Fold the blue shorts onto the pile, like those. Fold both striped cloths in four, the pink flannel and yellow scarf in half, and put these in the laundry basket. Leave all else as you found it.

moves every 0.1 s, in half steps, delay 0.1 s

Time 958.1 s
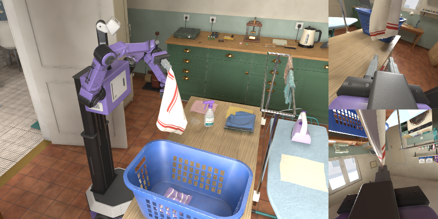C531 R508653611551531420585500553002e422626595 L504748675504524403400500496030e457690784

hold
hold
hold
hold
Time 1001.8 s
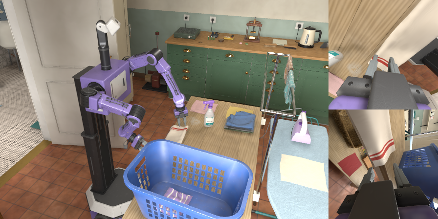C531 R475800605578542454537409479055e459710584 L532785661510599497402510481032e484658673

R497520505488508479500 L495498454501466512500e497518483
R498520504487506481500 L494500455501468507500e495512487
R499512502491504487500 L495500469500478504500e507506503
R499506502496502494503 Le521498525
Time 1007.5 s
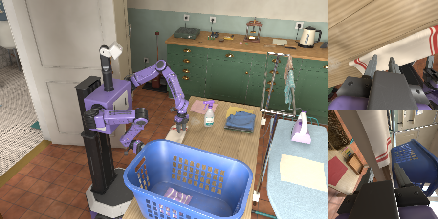C531 R475808607580514442511401492061e463729606 L529785643500600500418500442035e499696714

Le534588546
Le528592539
Le523596532
Le517598525
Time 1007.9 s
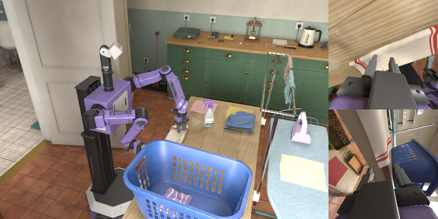C531 R475808607580514442511401492061e463729606 L529785643500600500418500442035e505713722

Le511594514
Le506574507
hold
hold
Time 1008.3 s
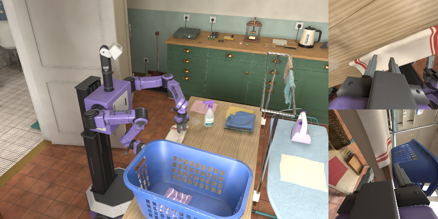C531 R475808607580514442511401492061e463729606 L529785643500600500418500442035e506726724

hold
R504500495 L488504473500490500500
R510500493 L479506444500480500500e504500453
R512500488e501496487 L472510423500474500500e503502435
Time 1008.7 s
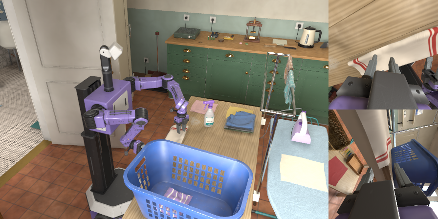C531 R476808606580514442511401492061e463729605 L527786639500600500422500438035e506727720

R513500486e502494490 L470510418500472500500e500498428
R514500489e502496490 L468512417500470500500e497496421
R515500491e502498486 L468510417498468499500e493494420
R516500490e501498483 L466512412498466499500e488500417
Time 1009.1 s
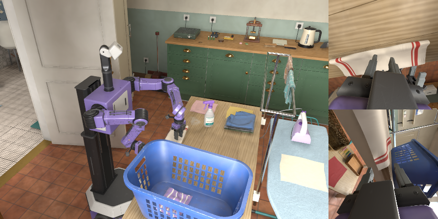C531 R479808604580514442511401492061e463729603 L521788623500600500435500424035e506727705

R515500487e500498480 L464512406500468500500e481502408
R517500486e501500474 L460514396501470498500e470500398
R518500484 L456514390501472498500e460506387
R517500486 L457514397502472496500e452506390
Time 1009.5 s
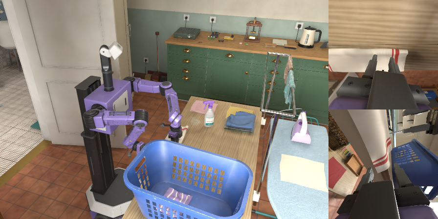C531 R482808601580514442511401492061e463728598 L514790605500600501452501412035e501727686

R514500489500500500497 L463514413503474497500e449512406
R509498495 L478514443501478498500e461508436
R505496498500500500493 L488514473500486500500e479508468
R502490501 L499514493498492499500
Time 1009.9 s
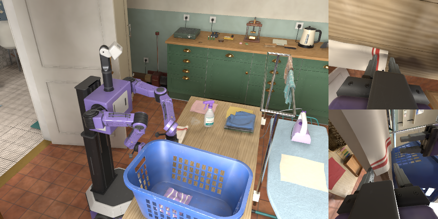C531 R484808600580514442511401492053e463729594 L509793592501600503465504406035e493729673

R500482500500500500495 L500514500
R498476499 L500514500
R498474499500500500496 L500512500
R500472500 L500512500
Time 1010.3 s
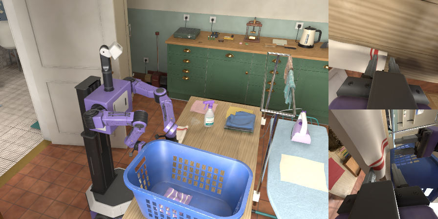C531 R484804600580514442511401492044e463725594 L509796592501600503466503406035e493730672

R500474500 L500510500
R500482500 L500508500
hold
hold
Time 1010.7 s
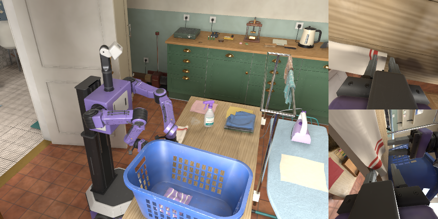C531 R484800600580514442511401492044e462721594 L509797592501600503466503406035e493730672

hold
L500508500
L499518502
L497526501
L497526501
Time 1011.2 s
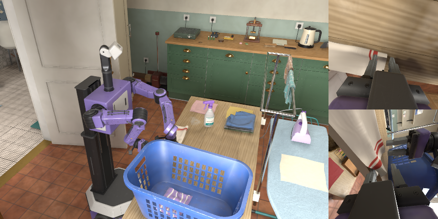C531 R484800600580514442511401492044e463721594 L509799592501600503466503406035e493732672

L498526499
R499500502500500500494 L497524501500500500496
L499518502
R500504500500500500495 L502508505500500500496
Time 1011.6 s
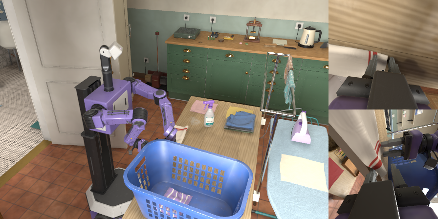C531 R484800600580514442511401492038e463721594 L509804592501600503466503406031e492733672

R500506500
R500506500500500500494 L502500505500500500493
R500506500 L502500505e504504506
R500506500500500500495 L502500505500500500497e504504506
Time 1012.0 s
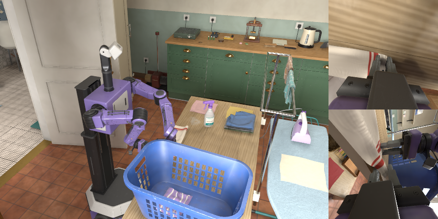C531 R484801600580514442511401492027e463722594 L509805593501600503466503406021e493733672

R500506500 L502500505e504504506
R500506500501500503494 L502500505500500500494e504500502
R500506500 L502500505e504504506
R500506500502500501495 L502502505500500500495e504500506
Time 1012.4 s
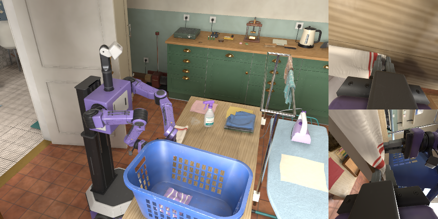C531 R484802600580515442512401492016e463723593 L509804594501600503466503406014e494734674

R500506500 L502504505e504502506
R500506500500500500494 L503506508
R500506500499500502494
L504506506501500498495
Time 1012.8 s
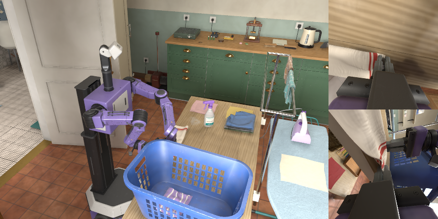C531 R484803600580515442512401491006e463724593 L510804595501600503466503406011e494734675

R503506499 L504506506
R503506499 L504508506
hold
hold
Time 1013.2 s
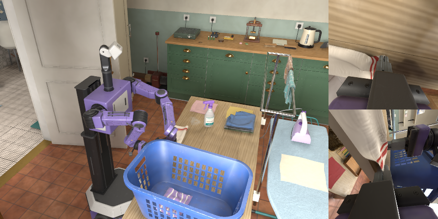C531 R484805600580515442513401491006e463725593 L510804596502600503466503406002e495733675

hold
hold
hold
R501482503490496507500 L501488503499500502500
R501466503482494516500e497460503 L502472505497500503500
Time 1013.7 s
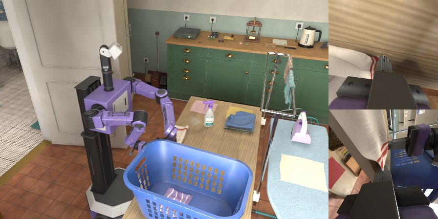C531 R484804600580515442514401493006e463724593 L510804596501600503466503406002e495733676

R502454505475492521500e494448504 L502458505494500504500
R502452510473492521500e494452495 L501454507492500503500
R505452513471492520500 L503456512493500501500
R507454514471490520500e492460490 L504456515495500502500
